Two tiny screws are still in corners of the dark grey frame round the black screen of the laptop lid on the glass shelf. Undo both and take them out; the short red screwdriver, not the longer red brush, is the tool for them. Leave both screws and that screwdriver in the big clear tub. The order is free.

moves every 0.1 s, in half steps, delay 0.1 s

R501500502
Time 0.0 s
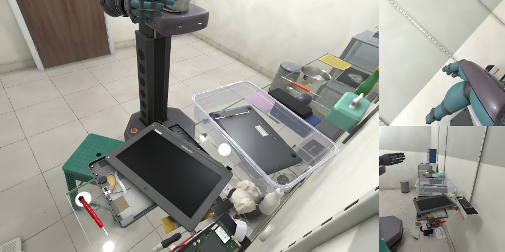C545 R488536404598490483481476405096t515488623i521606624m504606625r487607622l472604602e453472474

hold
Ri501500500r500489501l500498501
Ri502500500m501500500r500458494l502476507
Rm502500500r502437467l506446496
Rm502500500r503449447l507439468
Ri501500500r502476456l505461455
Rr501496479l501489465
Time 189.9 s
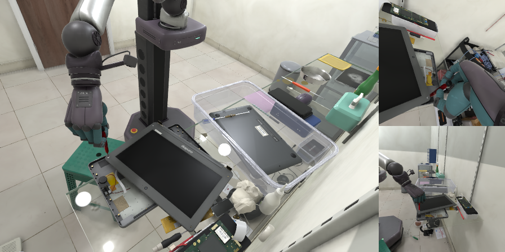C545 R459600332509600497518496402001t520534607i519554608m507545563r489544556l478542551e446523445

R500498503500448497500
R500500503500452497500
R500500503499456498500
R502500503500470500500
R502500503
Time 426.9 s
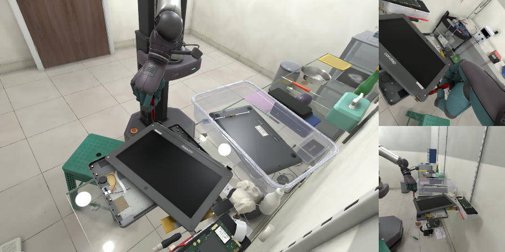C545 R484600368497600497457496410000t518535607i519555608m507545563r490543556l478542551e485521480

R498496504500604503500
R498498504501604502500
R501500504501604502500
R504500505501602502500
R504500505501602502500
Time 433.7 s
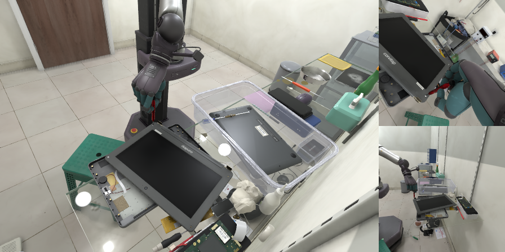C545 R484601368496600495466494406000t518535606i519555608m507545563r490543556l478542551e485522480

R500500500500454500500
R500500500500454500500
R498500501500454500500
R498500501500454500500
R498500501500454500500
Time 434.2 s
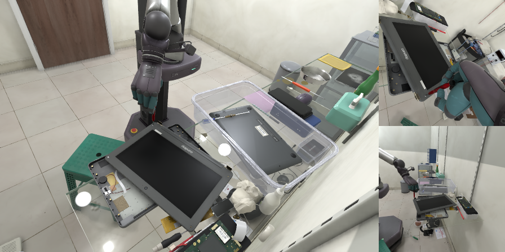C545 R484601368497600495497495400000t518535606i519556608m507545563r490543556l478542551e477522481

R500500500499454498500
R500500500499454498500
R500500500500454500500
R501500502500454500500
R501500502500454500500
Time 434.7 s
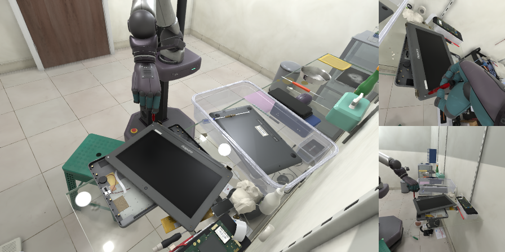C545 R484601368499600494529495404000t518535606i519556608m507545563r490543556l478542551e465525480

R501500502500454500500
R501498502500454500500
R501498502500454500500
R501498502499454498500
R500500503499454498500
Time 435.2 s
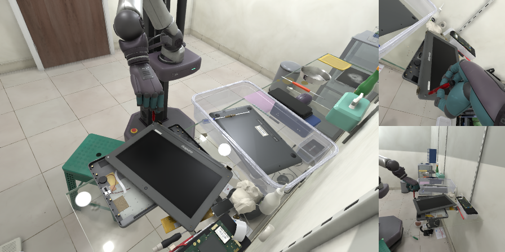C545 R485601368501600494557495418000t518535606i519556608m507545563r490543556l478542551e453531477

R501500502500454500500
R501500502500454500500
R501500502500454500500
R501500502500454500500
R501500502500454500500
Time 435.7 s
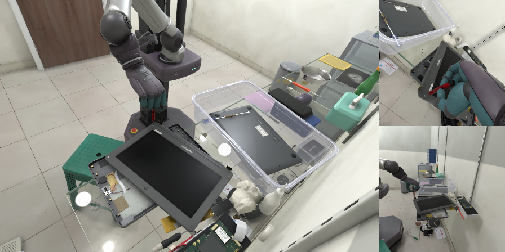C545 R485601368503600494580494441000t518535606i519556608m507545563r490543556l478542551e445539471

R501500502500454500500e478548459
R502500503500456500500
R502500503500456500500
R502500503500456500500
R502500503501454502500
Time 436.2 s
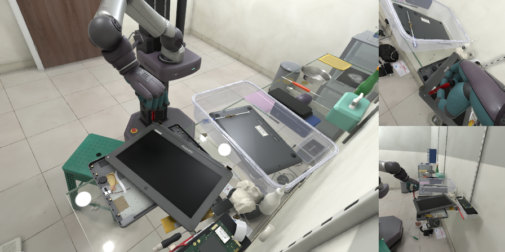C545 R485601368504600495595494469000t518535606i519556608m507545563r490543556l478542551e441548463

R502500503501454502500
R502500503501454502500
R501500504500454500500
R500500503502454499500
R501500504502454499500
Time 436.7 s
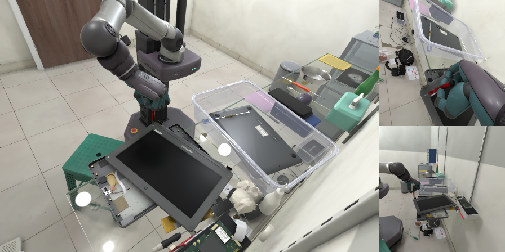C545 R486601368505600497600495500000t518535606i519556608m507545563r490543556l478542551e443556453

R502500503500454500500
R502500503500454500500
R502500503501456502500
R502500503501468502500
hold
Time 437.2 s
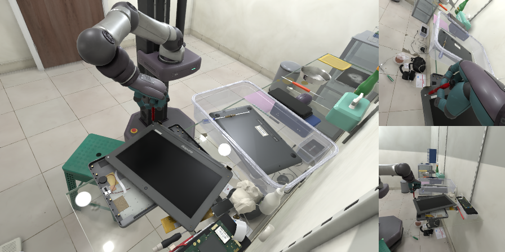C545 R486601368506600499595494532000t518535606i519556608m507545563r490543556l478542551e450563444

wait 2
R500500503
hold
R500498503
R500496503
R500494503
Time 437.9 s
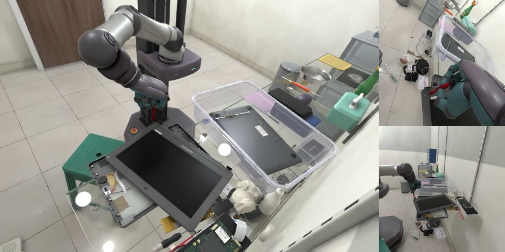C545 R486601368506600500593495536000t518535606i519556608m507545563r490543556l478542551e453565441

R500492503
R498490501500518500500
R496492501500548500500
R494494502499576498500e430446582
R492496503497594500500
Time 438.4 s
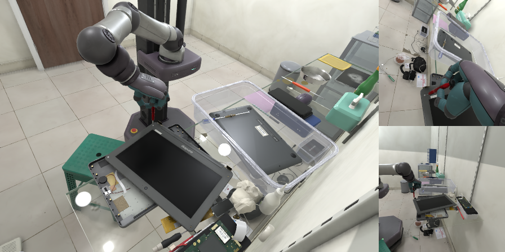C545 R486600368505600500597495523000t518535607i519556608m507545563r490543556l478542551e451563443

R495496504497600500500
R497496502499602498500
R500498503499602498500
R497498502499604498500
R498498504497604500500
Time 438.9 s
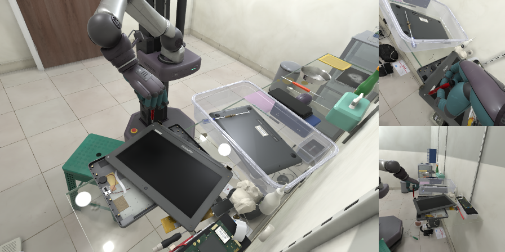C545 R485600368503600496590495457000t518535607i519556608m507545563r490543556l478542551e442547463

R497498502497604500500
R498500504497602500500
R498500504497602500500
R498498504498602501500e628432538
R498496504498602501500
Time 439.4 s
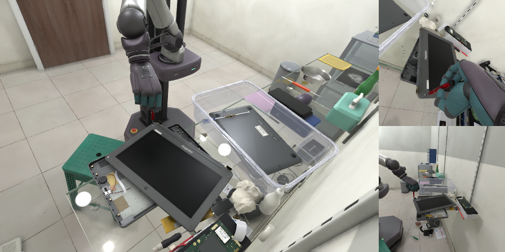C545 R484601368500600495539495408000t518535607i519556608m507545563r490543556l478542551e457529478

R500494503497602500500
R500492503497602500500
R500492503497602500500
R500494503498602501500
R498496501500602503500e563512461
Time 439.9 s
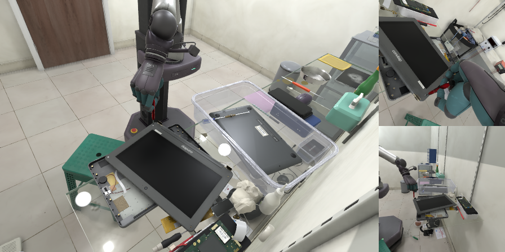C545 R484600369498600496470495405000t518535607i519556608m507545563r490543556l478542551e481521482

R498496501500602503500
R498496501500604503500
R500498503500604503500
R501498504500604503500
R504500505501602502500
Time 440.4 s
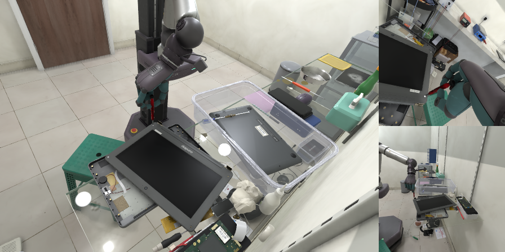C545 R483600369495600498415495447000t518535607i519556608m507545563r490543556l478542551e492525472

R504500505501602502500e536564409
R504500505503602500500
R501500504503602500500
R502500503503602500500
R504500505503584500500
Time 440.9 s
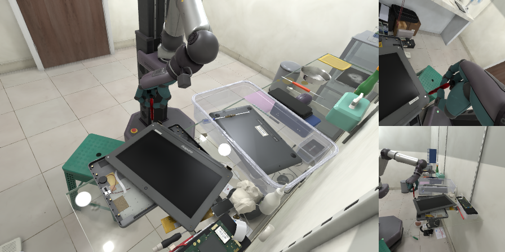C545 R484600369495600502401495516000t518535607i519556608m507545563r490543556l478542551e500537455

R502502503501554502500
R501502504500526500500
hold
hold
hold
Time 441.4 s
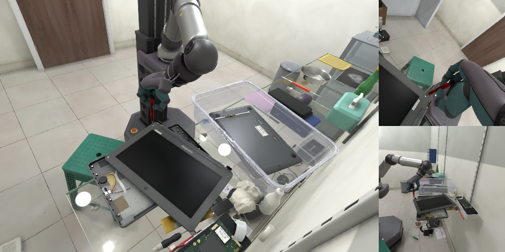C545 R484600370496600504411494545000t518535607i519556608m507545563r490543556l478542551e501547445

hold
hold
R501500502
hold
R502502503
hold
R500502503
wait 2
R500500503
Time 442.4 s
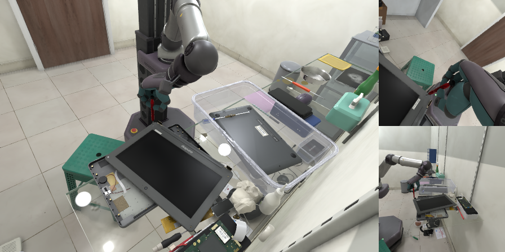C545 R484601370496600504411495545000t518535607i519556608m507545563r490543556l478542551e502547445

hold
hold
R500496503
R500494503
R500492503
R500494503
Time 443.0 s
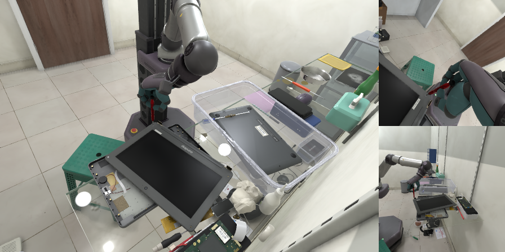C545 R485601370496600504411495545000t518535607i519556608m507545563r490543556l478542551e502547445

R500498503
hold
R500502503
R500502503
R500502503
